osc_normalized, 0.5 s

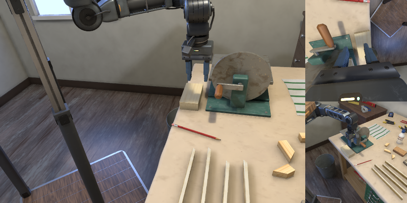R 543 -430 135, 1 0 -100, -70 71 -1, 46. Camera 108 -1017 548, 33 75 -57, 88 -46 -11

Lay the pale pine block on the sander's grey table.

[0.009, 0.263, -0.067, 0.006, 0.006, -0.001, -0.88]
